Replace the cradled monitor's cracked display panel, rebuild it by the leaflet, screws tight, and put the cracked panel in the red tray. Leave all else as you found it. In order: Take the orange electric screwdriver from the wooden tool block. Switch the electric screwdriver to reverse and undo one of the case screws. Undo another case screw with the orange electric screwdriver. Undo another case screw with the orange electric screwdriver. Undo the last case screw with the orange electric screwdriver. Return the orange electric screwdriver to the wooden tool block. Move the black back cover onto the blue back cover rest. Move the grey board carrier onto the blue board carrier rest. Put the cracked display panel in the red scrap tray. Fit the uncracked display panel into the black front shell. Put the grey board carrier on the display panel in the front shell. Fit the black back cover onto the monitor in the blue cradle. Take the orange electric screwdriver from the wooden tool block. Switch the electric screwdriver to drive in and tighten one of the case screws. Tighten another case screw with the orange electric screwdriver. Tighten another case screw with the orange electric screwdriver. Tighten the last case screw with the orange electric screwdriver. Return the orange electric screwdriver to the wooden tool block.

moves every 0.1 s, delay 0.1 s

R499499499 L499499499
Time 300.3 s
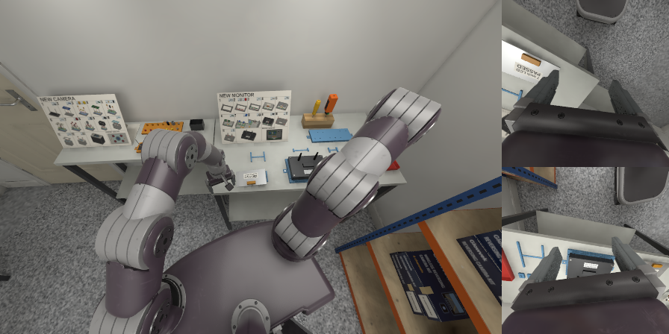C557 R595675339500600500409500458094e567559312 L466690345500600500409500458094e458576306

R500496499 L499496499
R500489499e500491500 L500489499e501491500
R499481498e501483500 L500482498e501483500
R499478498e501479500 L500478498e501479500
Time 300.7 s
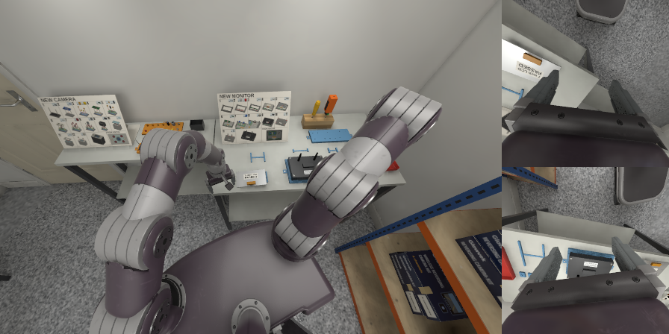C557 R595674339500600500409500458094e567560312 L466689345500600500409500458094e458576305

R499480498e502481501 L499480499e501481501
R500486499e502487501 L499487499e501487501
L499495499
hold
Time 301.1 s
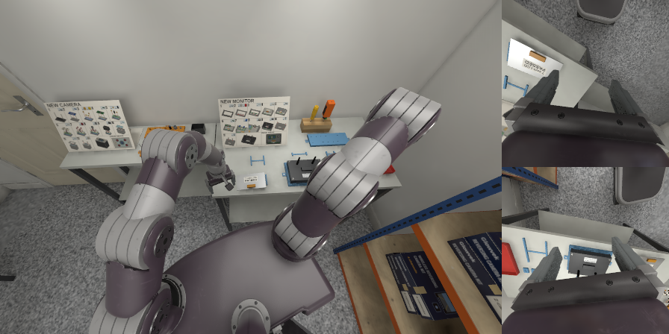C557 R595675339500600500409500458094e567559313 L466690345500600500409500458094e458576306

hold
hold
hold
B501497500
B504491500
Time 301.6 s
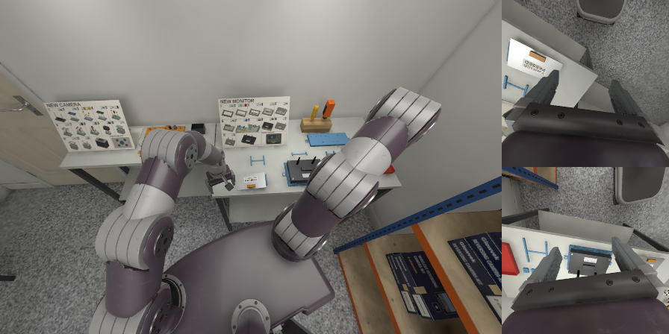C557 R595675339500600500409500458094e567559312 L466690345500600500409500458094e458576306

B507482500
B509474500
B512467499
B515461499
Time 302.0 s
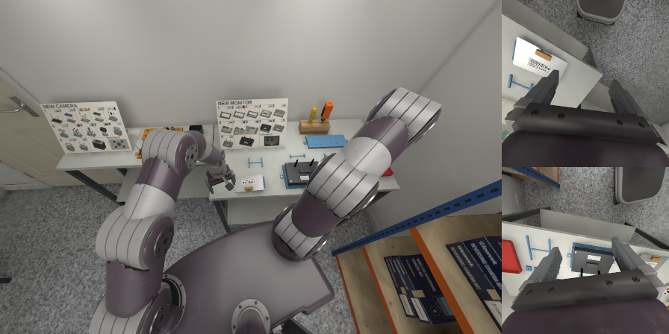C557 R596674340500600500409501458094e569559314 L466690345500600500409500458094e460576307

B518455499
B519449500
B521444500
B522441499
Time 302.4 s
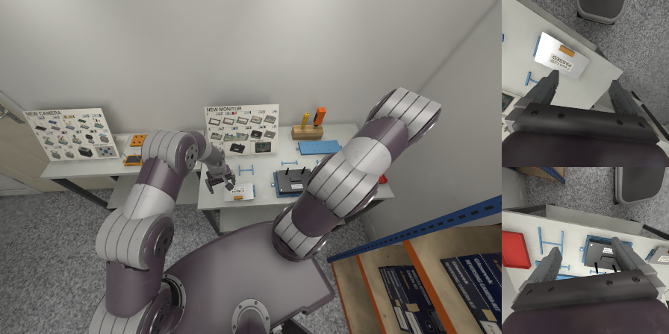C557 R596675340500600500409500458094e568559313 L466690345500600500409500458094e459576306

B523439499
B524437499
B524436499
B523437499
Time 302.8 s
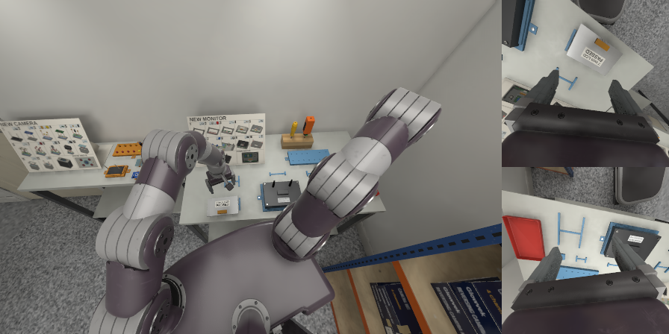C557 R595675339500600500409500458094e567559313 L466690345500600500409500458094e458576306

L500499499 B523440499
B522443499
B520446499
B519450500
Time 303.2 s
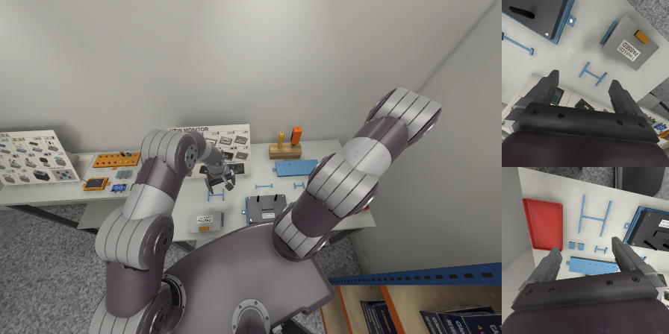C558 R595675339500600500409500458094e566559312 L465690344500600500409499458094e457575305

B517456500
B514463499
B511469499
B509476500
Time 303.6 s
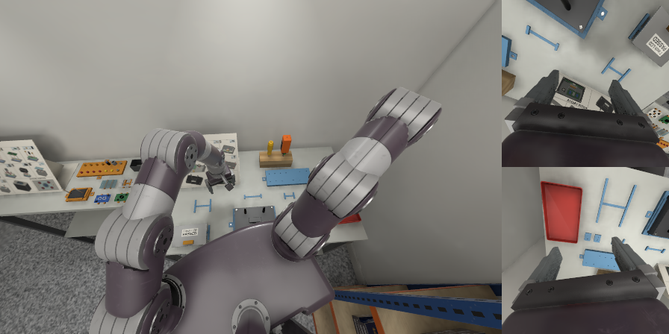C558 R594675339500600500409500458094e566559311 L465690344499600499409499458094e457575305

B506484500
B503493500
hold
hold
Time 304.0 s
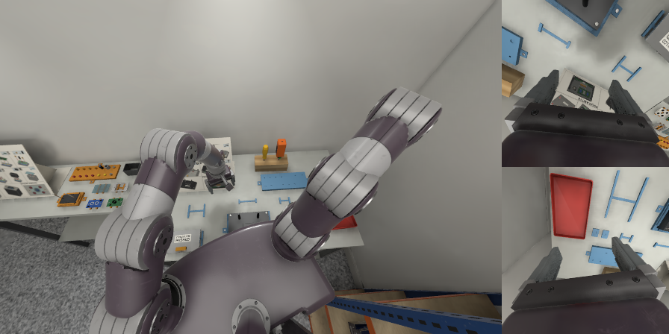C558 R594675338500600500409500458094e566559311 L465690344499600500409499458094e457575305

hold
hold
hold
hold
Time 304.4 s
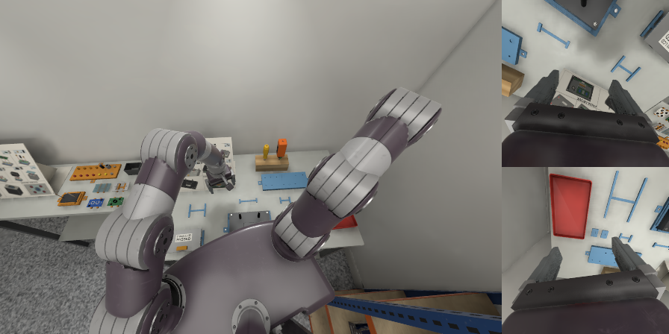C557 R595675339500600500409500458094e568559313 L466690345500600500409500458094e459576306

hold
hold
R495498503500504500472
R492498508500508500500 L500499499
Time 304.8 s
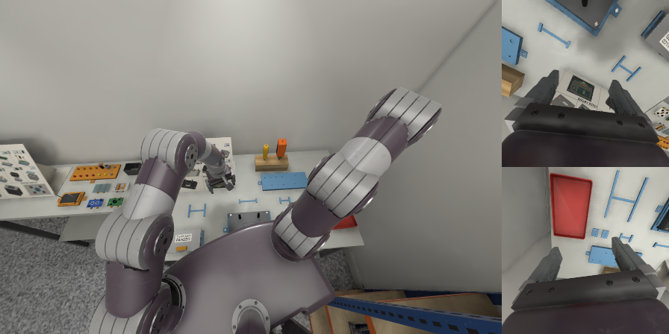C557 R595675339500600500409500458094e567559312 L466690345500600500409500458094e458575306

R487498514500512500500
R483498519500516500500
R481498521500518500500
R481498521501518500500
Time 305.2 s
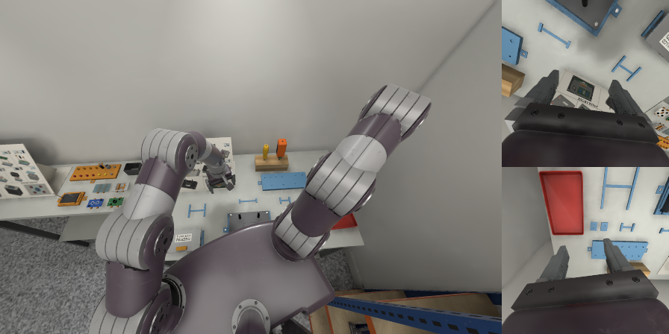C557 R590674345500600500403500475066e564559316 L466690345500600500409500458094e458576306

R481497520501518500500
R481497520501518500500
R481498520500518500500
R481498521500518501500
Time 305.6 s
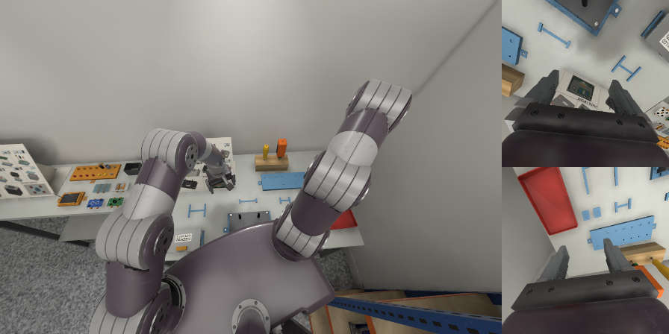C557 R582674355501600500400501503066e559559321 L466690345500600500409500458094e458576306

R481497522501518501500
R481497520501518500500
R481497520501518500500
R481497520501518500500
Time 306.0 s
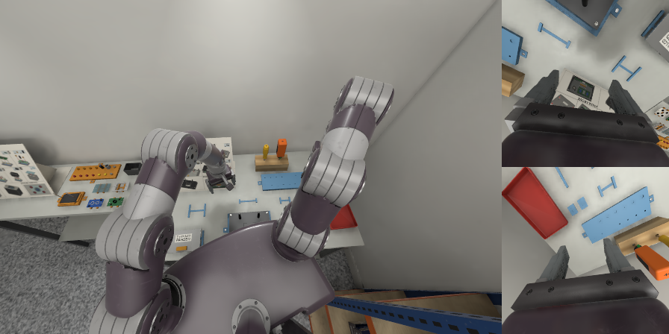C557 R575673363500600500404500526066e554561326 L466690345500600500409500458094e458576306

R482497521501518500500
R482498521500518500500
R481498520500518501500
R481497521501518500500
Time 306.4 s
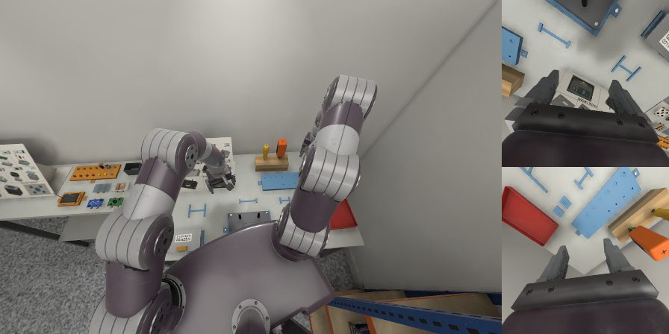C557 R566673374501600499416501555066e550563331 L466690345500600500409500458094e458575306

R481497521501518500500
R481498520501518500500
R481497520501518500500
R481497520501518500500
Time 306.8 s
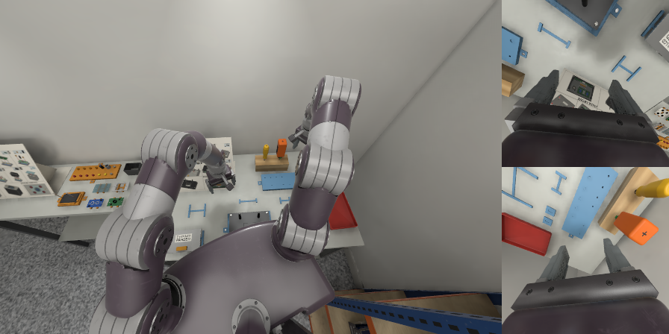C557 R558672384501600500434501576066e545566335 L466690344500600500409500458094e458575305

R481497521501518500500
R482498520501517501500
R482497521501517501500
R481497520501518500500
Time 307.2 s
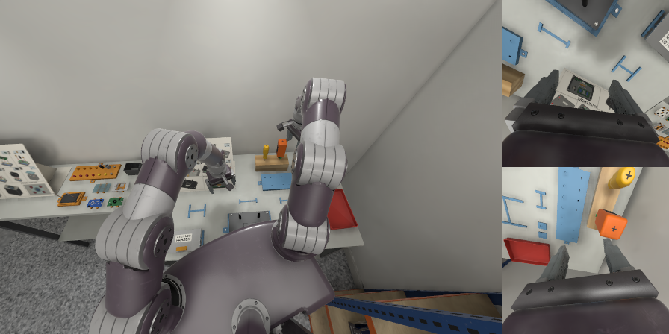C557 R550671393500600500457500590066e541569340 L466690344500600500409500458094e459575305

R481497520501518500500
R481498520500517500500
R485498516500514500500
R490498510501510500500
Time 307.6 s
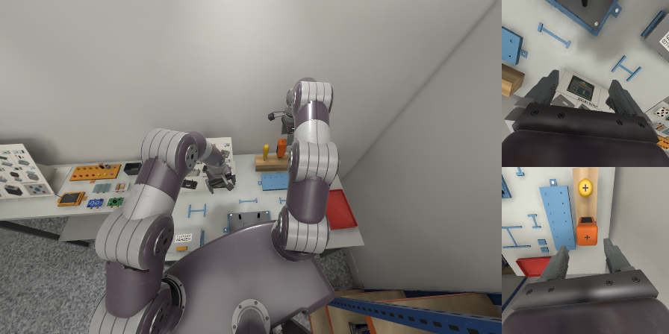C557 R542671402500600499483501599066e536575345 L466690344500600500409500458094e459575305

R494498504501505500500
hold
hold
hold
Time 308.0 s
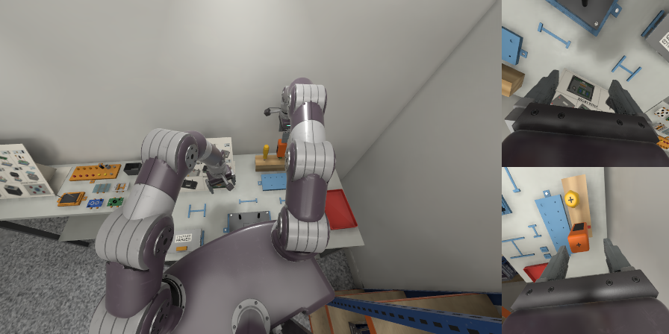C558 R539670405500600500492500600066e535576346 L466690344500600500409500458094e459575305

R500499499
hold
R500499499500498500500
R500499498500494500500
R500499498501490500500
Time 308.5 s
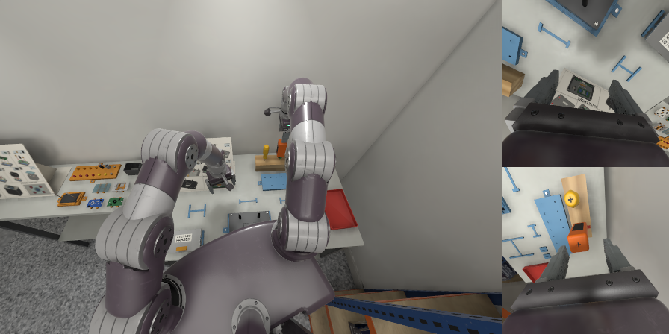C558 R539671406500600500491500600066e535577346 L466690344500600500409500458094e459575305

R499499498501485500500
R499499497500482500500
R499499497499481500500
R500499498500481500500
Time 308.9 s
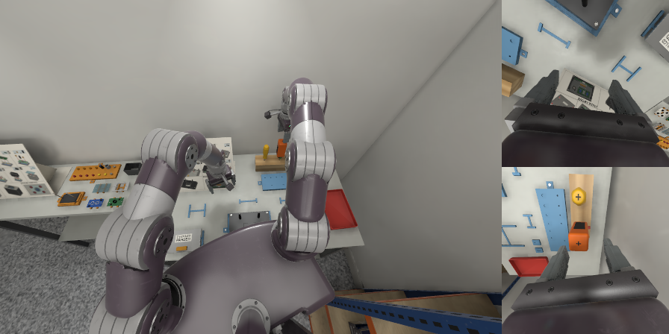C557 R539671405500600501474500597066e535576346 L466690344500600500409500458094e459575305

R500500498500481500500
R500500498500482500500
R499499498500482500500
R499499497500482500500
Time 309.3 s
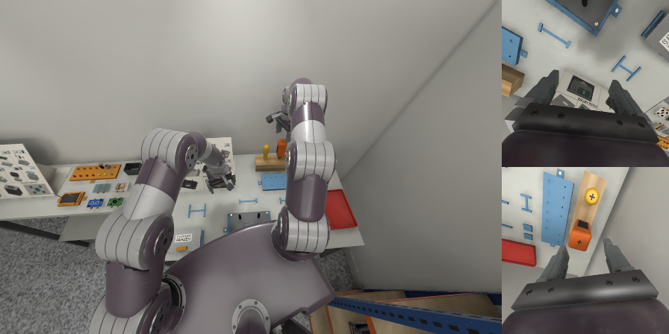C557 R539671405500600500445500583066e535576346 L466690344500600500409500458094e459575305

R499499497500481500500
R500500498500481500500
R500500498500482500500
R500499498500482500500
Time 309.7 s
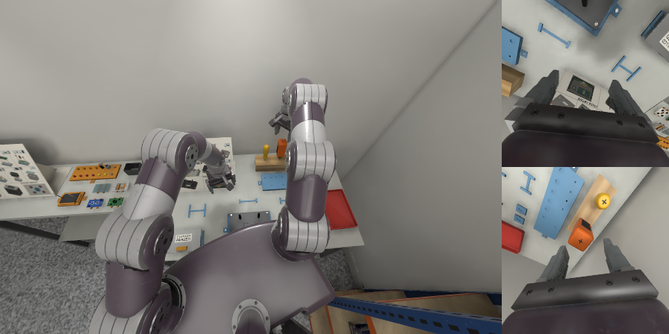C557 R539671405500600500423500564066e535576346 L466690344500600500409500458094e459575305

R499499497500481500500
R499499497500481500500
R499499498500482500500
R500499498500482500500
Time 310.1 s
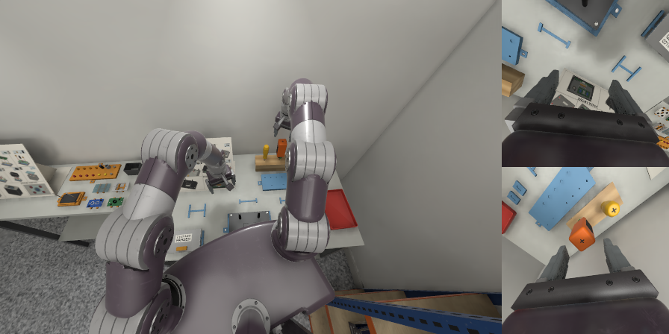C557 R539672404500600500408500540066e535576346 L466690344500600500409500458094e459575305

R500500498500482500500
R500500497500481500500
R499499497500481500500
R499499498500482500500
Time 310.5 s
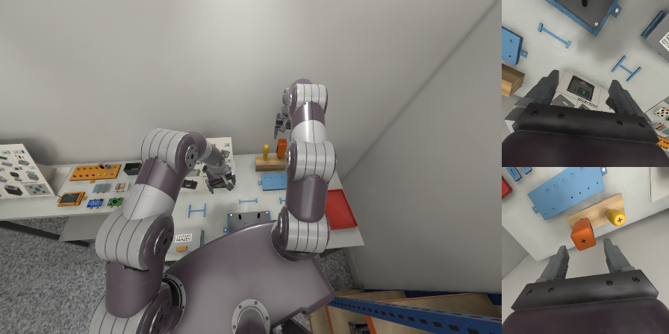C557 R539672404500600500401500513066e535576346 L466690344500600500409500458094e459575305

R499499498500482500500
R500499498500482500500
R500499498500481500500
R500499498500481500500
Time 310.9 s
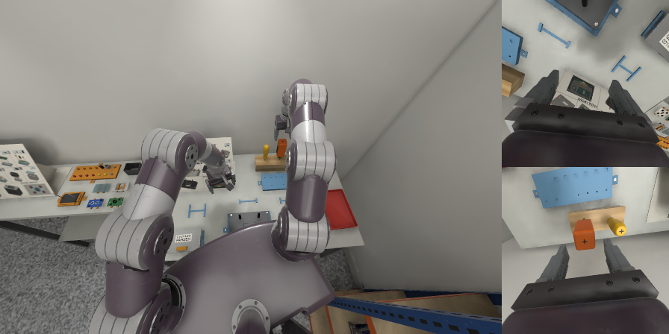C557 R539672404500600500401500485066e535576346 L466690344500600500409500458094e459575305

R500500497500482500500
R499500497500482500500
R499499498500481500500
R499499498500481500500
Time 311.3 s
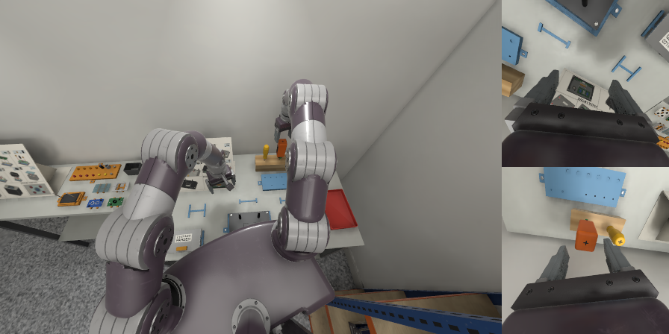C557 R539673403500600500409500458066e535576346 L466690344500600500409500458094e459575305

R500499498500482500500
R500499498500482500500
R500499498500482500500
R499500498501482500500
